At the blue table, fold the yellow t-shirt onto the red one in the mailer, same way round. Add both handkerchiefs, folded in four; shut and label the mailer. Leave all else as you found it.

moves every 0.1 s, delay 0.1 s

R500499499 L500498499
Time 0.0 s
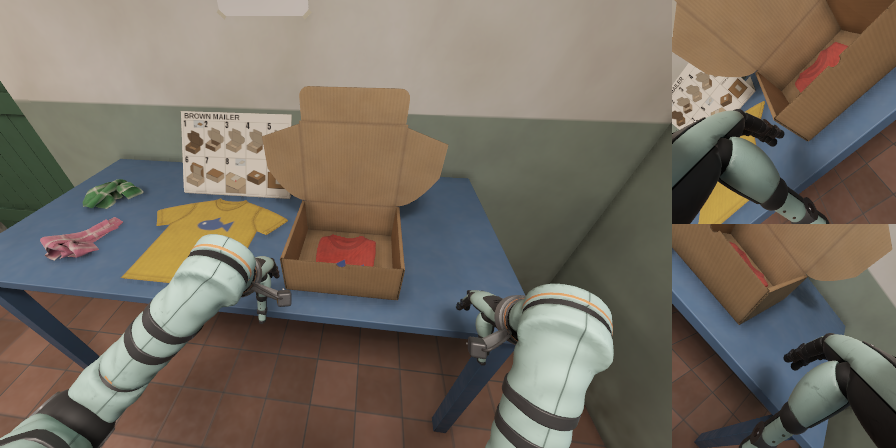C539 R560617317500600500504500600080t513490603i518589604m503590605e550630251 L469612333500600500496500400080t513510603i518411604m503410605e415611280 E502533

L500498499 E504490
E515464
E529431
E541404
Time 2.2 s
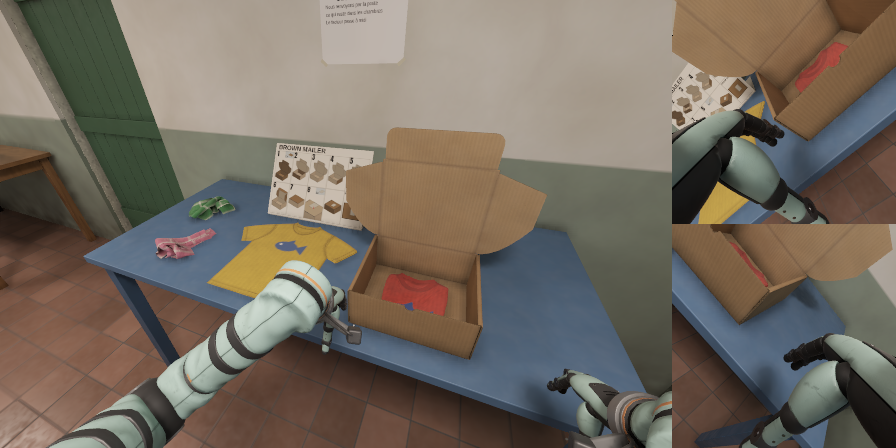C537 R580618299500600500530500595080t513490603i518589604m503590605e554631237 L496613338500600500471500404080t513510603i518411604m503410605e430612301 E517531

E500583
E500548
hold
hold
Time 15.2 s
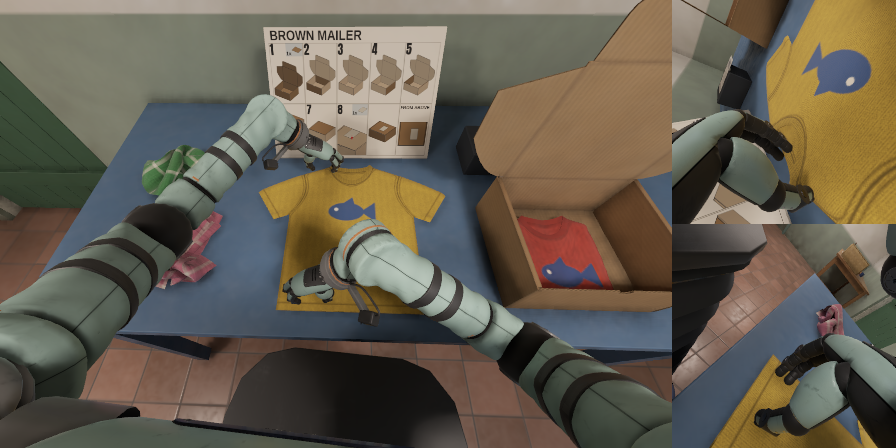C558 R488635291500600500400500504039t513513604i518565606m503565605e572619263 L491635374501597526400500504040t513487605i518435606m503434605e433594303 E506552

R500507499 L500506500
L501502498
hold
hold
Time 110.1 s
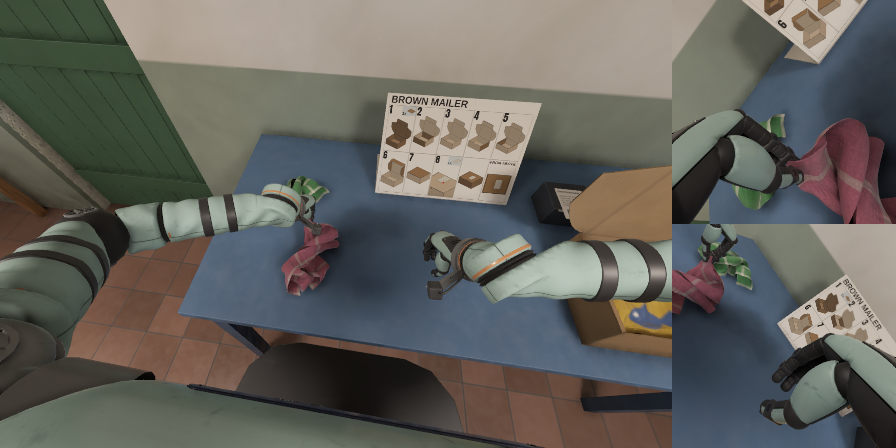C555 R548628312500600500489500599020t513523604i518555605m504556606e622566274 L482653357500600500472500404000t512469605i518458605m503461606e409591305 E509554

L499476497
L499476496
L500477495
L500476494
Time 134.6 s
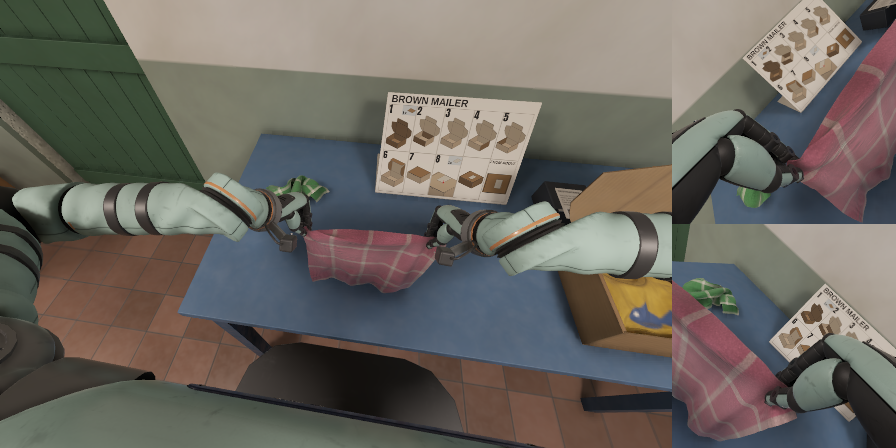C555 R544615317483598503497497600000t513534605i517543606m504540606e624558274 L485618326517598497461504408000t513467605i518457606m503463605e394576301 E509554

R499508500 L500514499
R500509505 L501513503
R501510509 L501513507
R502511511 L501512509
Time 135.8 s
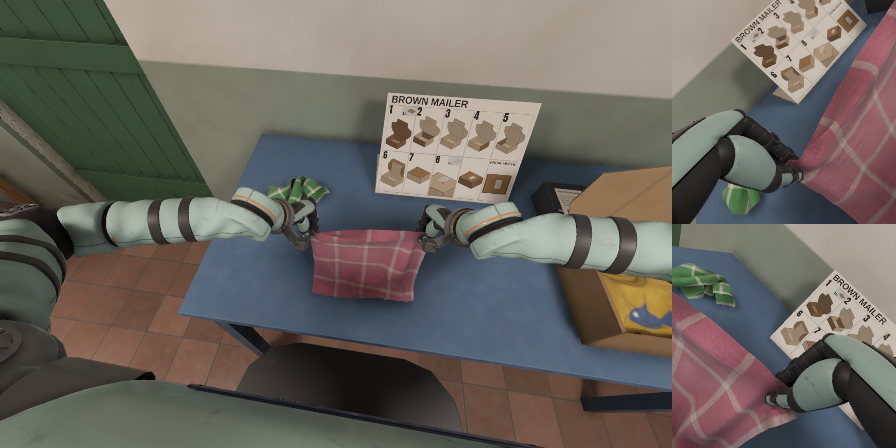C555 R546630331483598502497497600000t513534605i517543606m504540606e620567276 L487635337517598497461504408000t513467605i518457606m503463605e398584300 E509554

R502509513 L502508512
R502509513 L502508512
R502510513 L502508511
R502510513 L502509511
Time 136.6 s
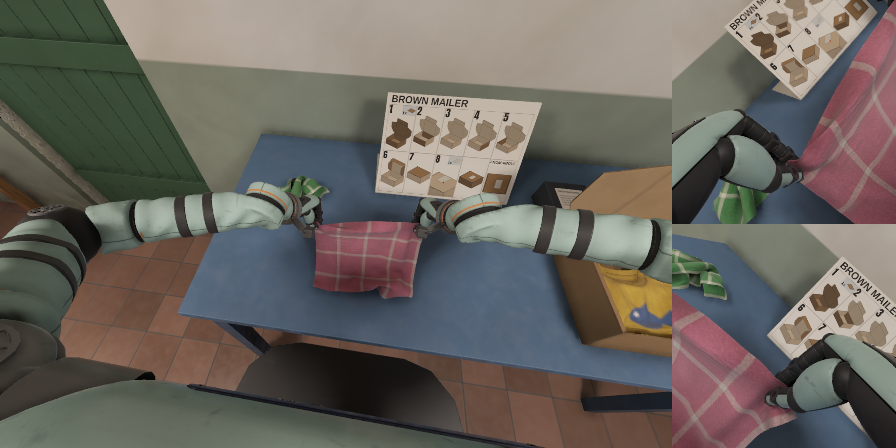C555 R548640343483598502497497600000t513534605i517543606m504540606e615572280 L489644349517598497461504408000t513467605i518457606m503463605e403588303 E509554

R502508514 L502507512
R502507515 L502506513
R503506515 L502504514
R502506515 L502504514
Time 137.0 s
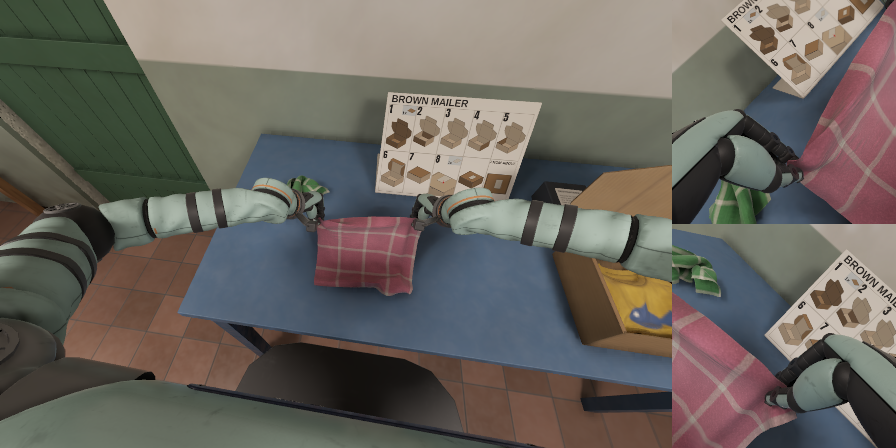C555 R549644350483598502497497600000t513534605i517543606m504540606e612574283 L490648355517598497461504408000t513467605i518457606m503463605e406589304 E509554

R502506515e490501509 L502504513
R502506515e490500509 L502504513
R503506516 L502504513
R502506515 L502504514
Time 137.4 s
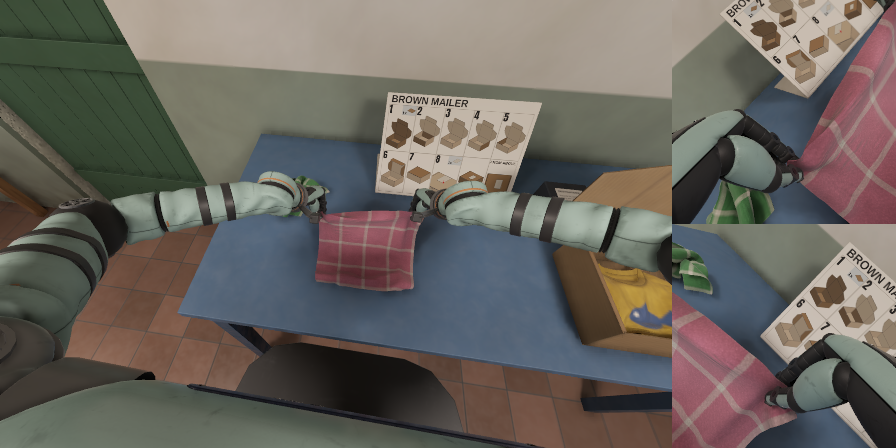C555 R550648358483598502497497600000t513534605i517543606m504540606e608574286 L491650361517598497461504408000t513467605i518457606m503463605e410589306 E509554

R502505515 L501504514
R503505515 L502504513
R503506515 L502504513
R502506516 L502504514e512497507
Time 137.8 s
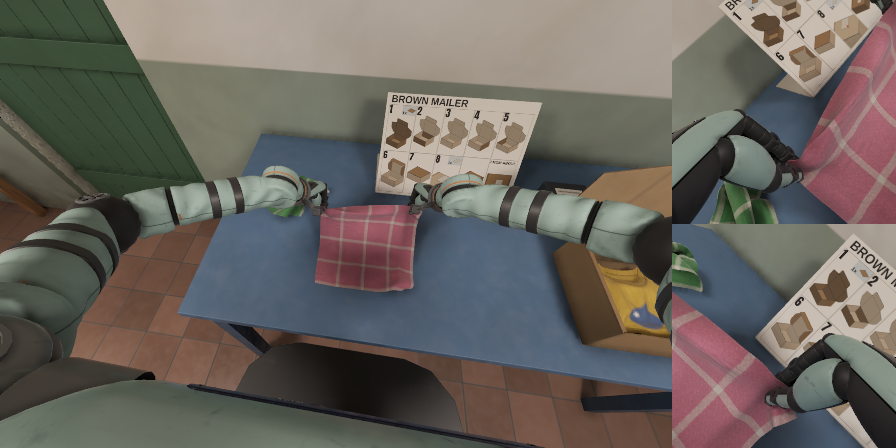C555 R551651365483599502497497600000t513534605i517543606m504540606e604576289 L492653368517598497461504408000t513467605i518457606m503463605e414589309 E509554

R502505516 L502503514e513496508
R503504515 L502503514
R502504515 L502503514
R502503515 L502502514
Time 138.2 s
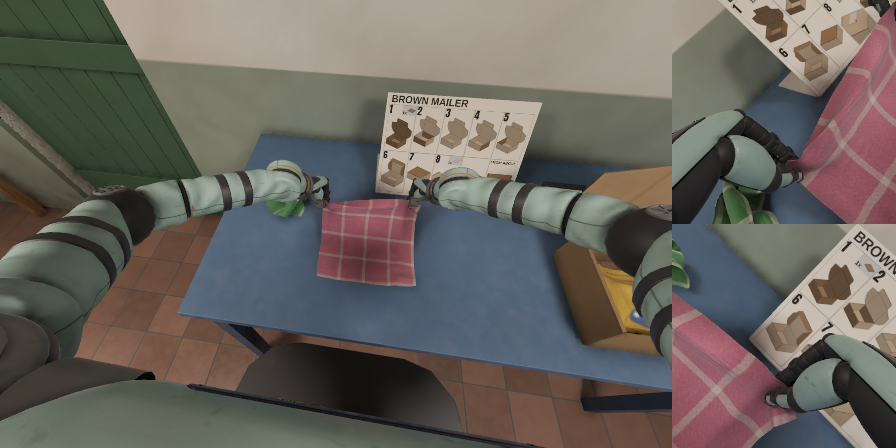C556 R552654372483598502497497600000t513534605i517543606m504540606e598577293 L493655375517598497461504408000t513467605i518457606m503463605e420588311 E509554

R502502513 L502501512
R501501510 L501500510
R501500507 L501500506
L501499502
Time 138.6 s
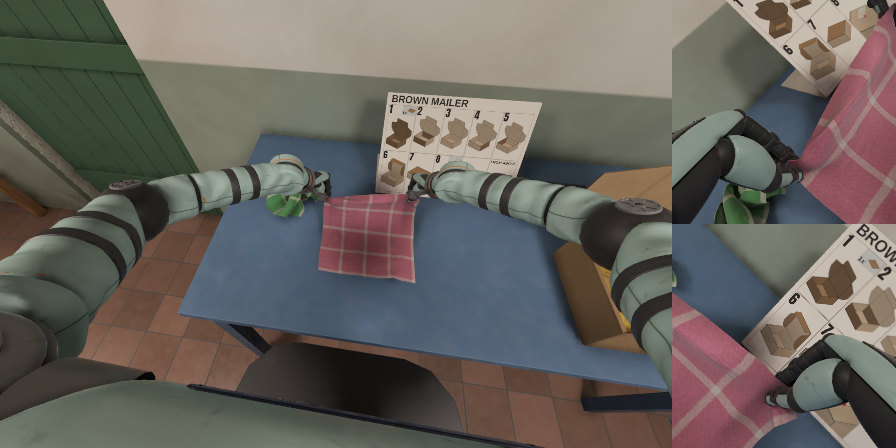C556 R553656378483598502497497600000t513534605i517543606m504540606e591577296 L493657380517598497461504408000t513467605i518457606m503463605e425587313 E509554

hold
R500498498501500500500
hold
hold
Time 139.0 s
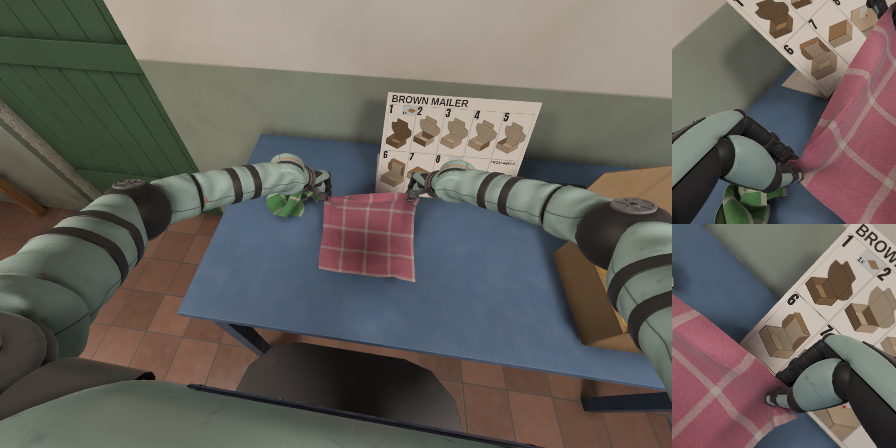C556 R553656379483598503497497600000t513534605i517543606m504540606e590578296 L494657381517598497461504408000t513467605i518457606m503463605e426587314 E509554

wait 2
R500498497
R500499497
hold
R500498498
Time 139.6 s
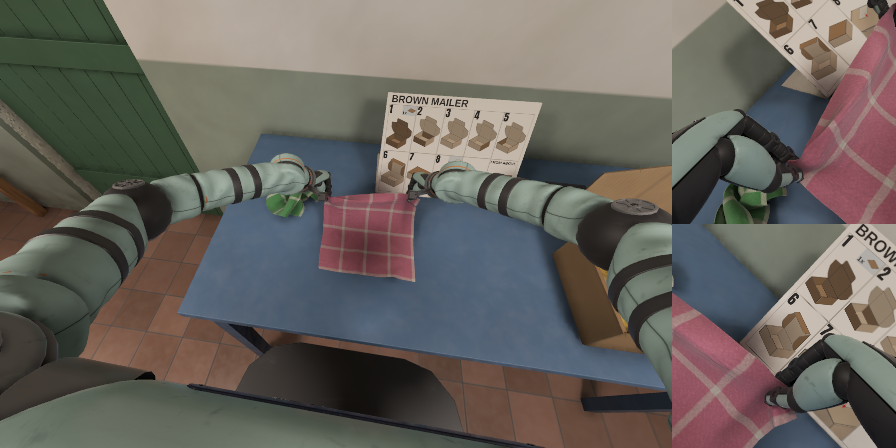C556 R553656379483598503497496600000t513534605i517543606m504540606e591578296 L494657380517598497461504408000t513467605i518457606m503463605e426587314 E509554

hold
hold
R499498494e502497500 L499499496501500500500
R499497490502500499500e507498497 L499499493
R499497486503500499500 L500499490501500500500
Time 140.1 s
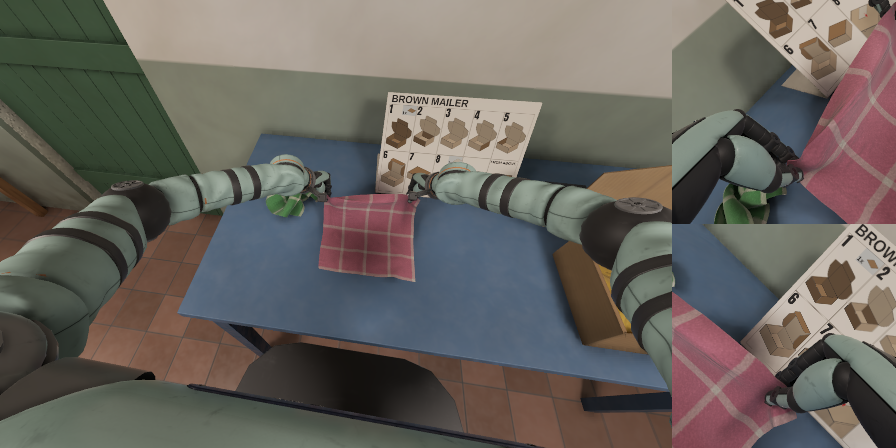C556 R553656377483599503497496600000t513534605i517543606m504540606e591577296 L493657380517598498461505408000t513467605i518457606m503463605e425587313 E509554

R499497483504500499500 L500500488502500501500
R498497482504500499500 L500500487502500501500
R499496483504501499500 L500500487502500500500
R499496484504501498500 L500500487502500500500
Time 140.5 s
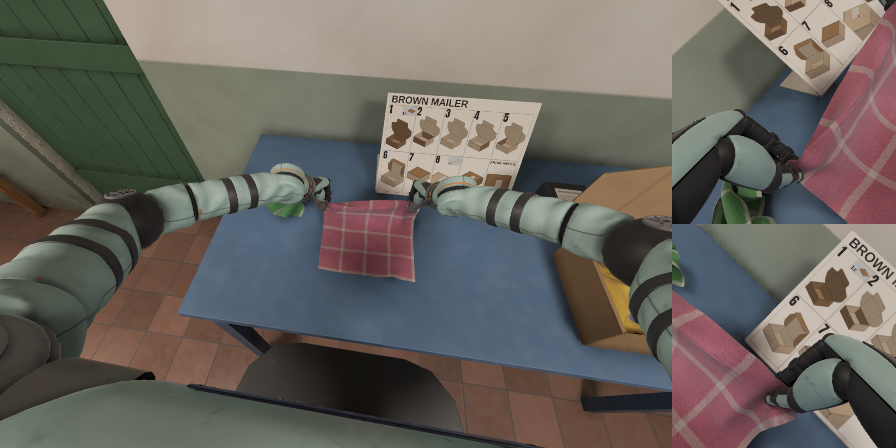C555 R552655371485598509497490599000t513534605i517543606m504540606e598580291 L493658375516599500461507408000t513467605i518457606m503463605e422590311 E509554

R498497484504500498500 L500500487
R498497483504500499500 L500500488502500501500
R499498483504500499500 L499501488
R499499484504500499500 L499501488502500500500
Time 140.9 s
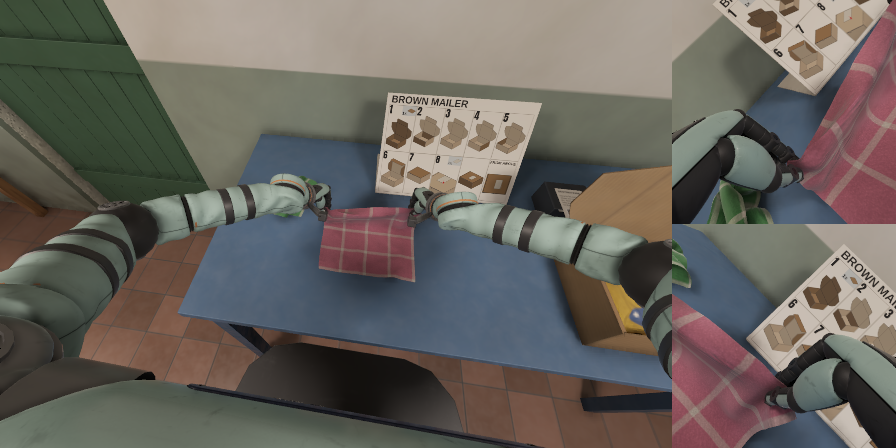C555 R552654364487598516498484599000t513534605i517543606m504540606e604584285 L493658370515599503461509408000t513467605i518457606m503463605e419593308 E509554

R498500484504500499500e506507490 L500502488502500500500
R499502484504500498500 L500502489502500501500
R499504485504500498500 L500503490
R499506485504500499500 L500504490502500500500e498504497
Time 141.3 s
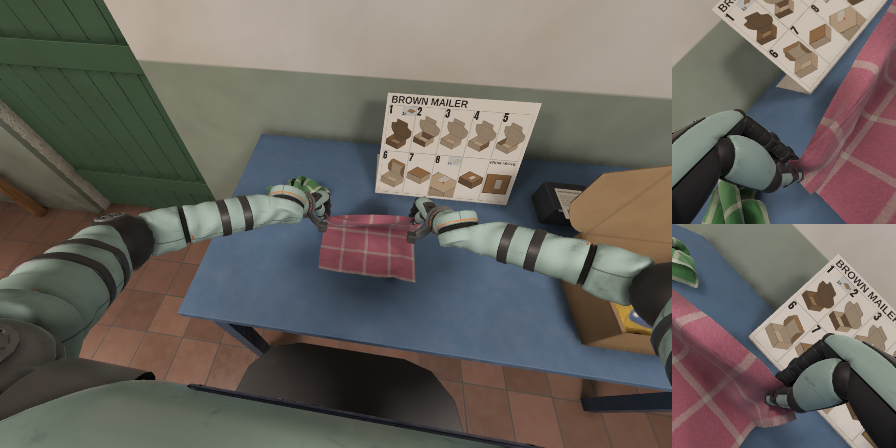C555 R552655358490597522497478597000t513533605i517543606m504540606e607588280 L493660366515599506461511409000t513467605i518457606m503463605e417596305 E509554

R499506485504500499500 L500504490e498505496
R499506486504500498500 L500504490502500501500e499507494
R499506486504500499500 L500504491
R498507485504500499500 L500505491501500501500
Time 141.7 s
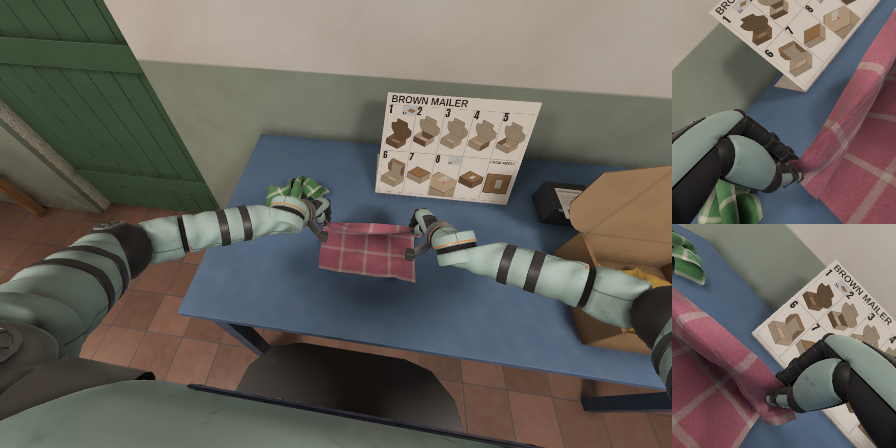C555 R551658352492596528497472596000t513533605i517543606m504540606e608593274 L493662362514599509461514409000t513467605i518457606m503463605e416598303 E509554

R499507485504500499500 L500504490502500500500
R499507485504500498500 L499504490502500500500
R499507485504500498500 L499505491502500501500
R499507486503500499500 L500506491
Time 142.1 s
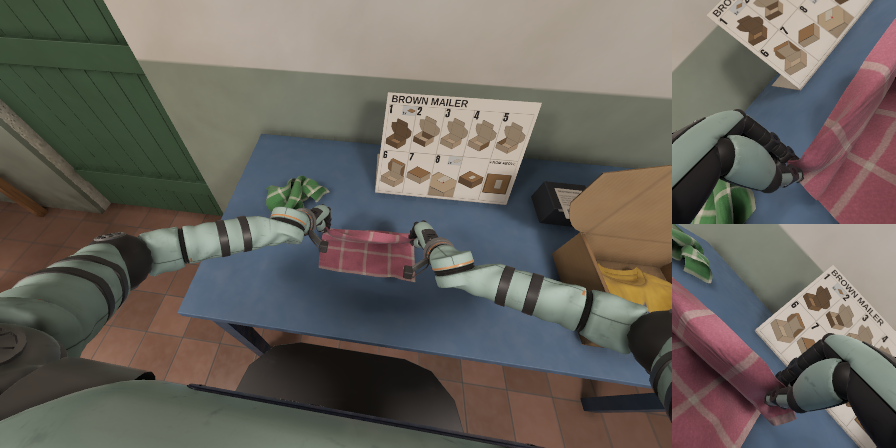C555 R551662346494594534496466594000t513533605i517542606m504540606e609598268 L493665358513599511461515409000t513467605i518457606m503463605e415601300 E509554

R499508487503500499500e499507492 L500505492501500500500
R499508488 L500506492501500500500
R499509488502500499500 L500507492501500500500
R499509488503500499500 L500507492501500501500
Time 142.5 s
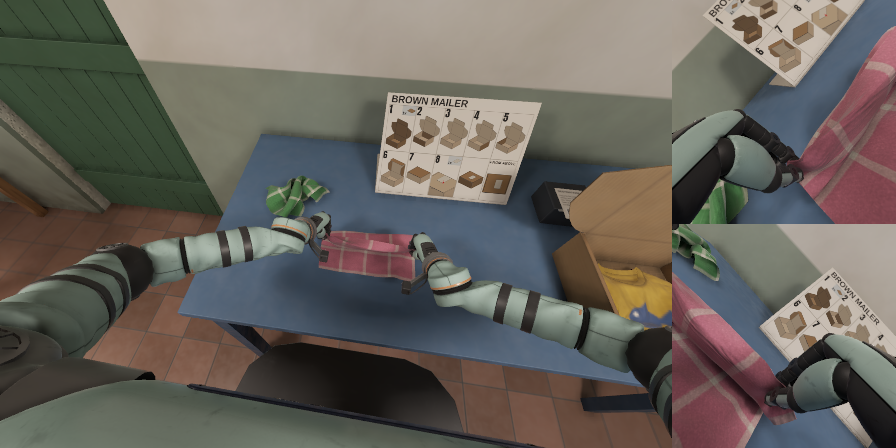C555 R551666341495593537496463593000t513533605i517542606m504539606e609602264 L493668355513598513461517410000t513467605i518457606m503463605e415604297 E509554

R499510488 L500507492501499501500
R499510488502501499500 L500506492502499500500
R499509488502501499500 L500506492
R499509488502500499500 L500506493
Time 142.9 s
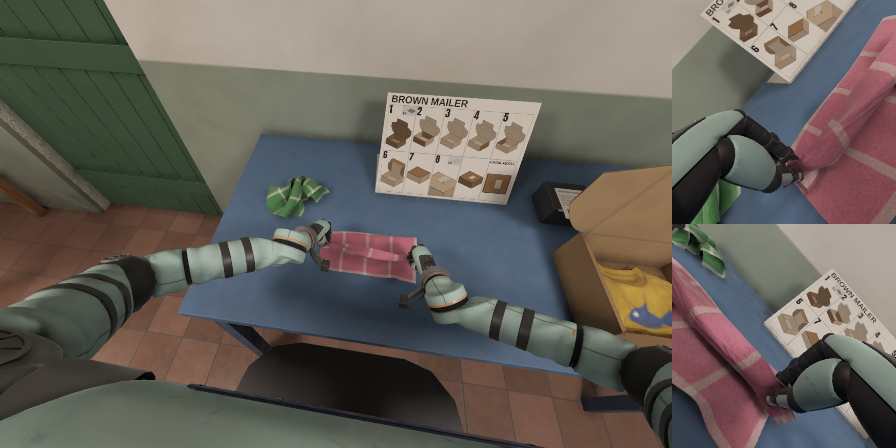C555 R550671336497591540496460591000t513533605i517542606m504539606e607606259 L493672352512598515461518410000t513467605i518457606m503463605e416608294 E509554

R499508490502500500500 L500506493501500500500
R499506492502500500500 L500504494
R500503494 L500502497
R500501497 L500501498
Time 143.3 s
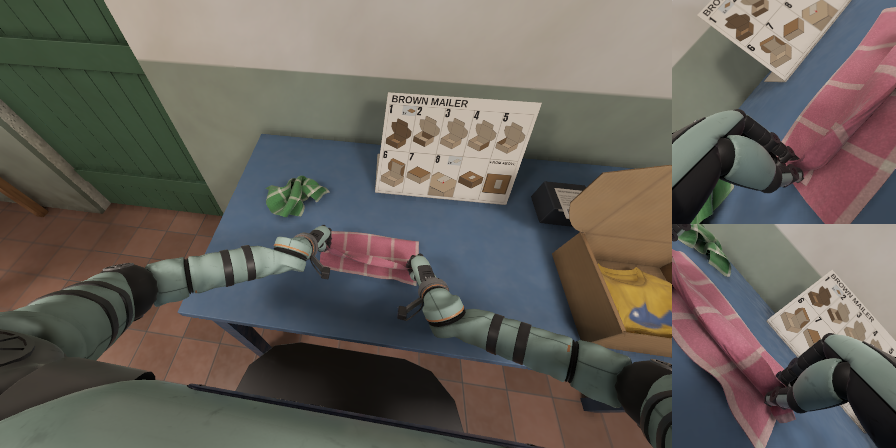C555 R550674333497590543496457590000t513533606i517542606m504539606e606609255 L493674350512598516461519410000t513467605i518457606m503463605e416610291 E509554

hold
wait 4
R500498500
hold
hold
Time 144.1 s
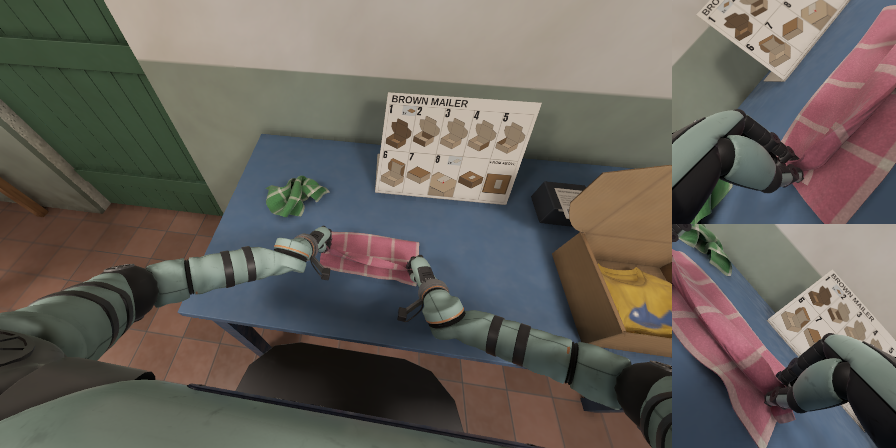C555 R550675332497590543496457590000t513533606i517542606m504539606e606610254 L493675350512598516461519410000t513467605i518457606m503463605e416610291 E509554

hold
R499499499t501512496i500493498m500497498 Lt501490497i499507498m500500499
Rt500504498i500501499m499504499 L500499498t500497498i500500499m500493500
R500499498t500494499i500511501m500511499 L500500497t500506500i500489501m500487501
R500499498t500491499i500514501m500514500 L499500497t500509500i500488500m500485501
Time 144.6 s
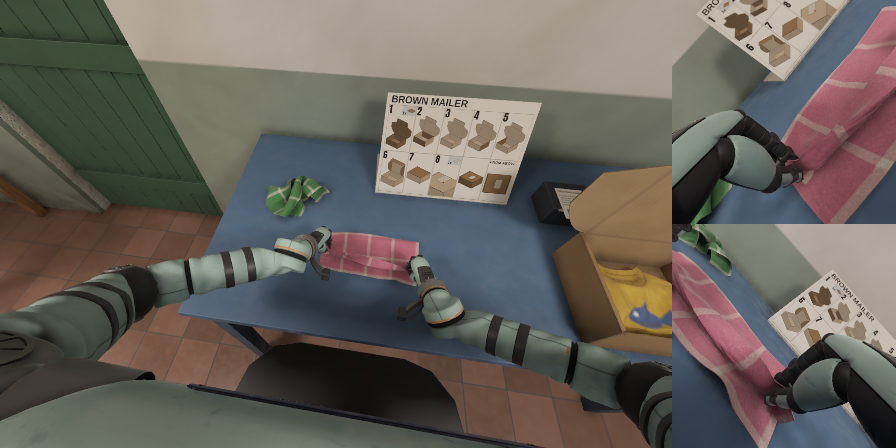C555 R550675332497590543496457590000t513532605i518542606m503541606e606610254 L494675349512598516461519410000t513467605i518456606m503460604e416610291 E509554

R500499498t501490499i500514500m500512500 Lt500510500i499489499m500487500
Rt500494500i500509499 Lt500506500i500495499m500493500
Ri500503499 Lt500502500i500499500
Ri500499499
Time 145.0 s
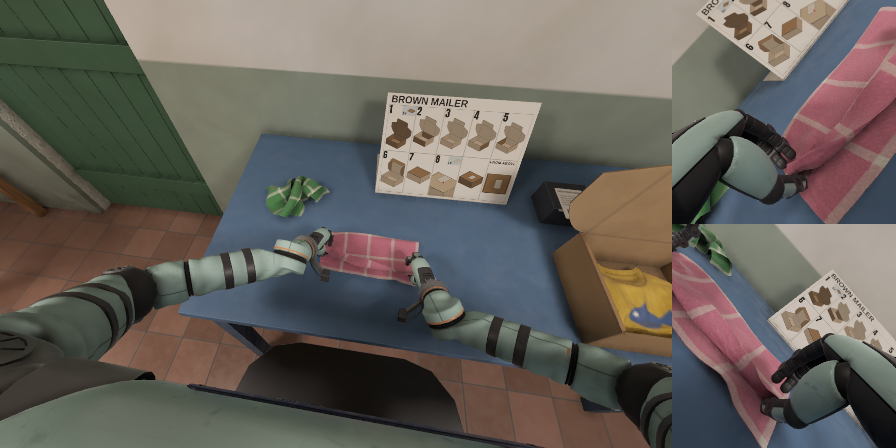C555 R550675332497590543496457590019t513524604i518556606m503555605e606610254 L493675349512598516461519410018t513476604i518445605m503445605e416611290 E509554

hold
hold
R499499497 L500499496
R499499494e501499500 L500499492
